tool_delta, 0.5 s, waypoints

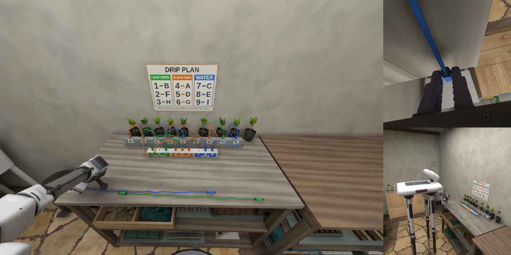R -554 595 354, -70 71 1, -2 -1 -100, 15. Base. Head 0 34. Camera 1436, 0 57 83, 100 0 0

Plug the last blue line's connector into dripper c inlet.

R475494459500503495485 B500500500 E501500
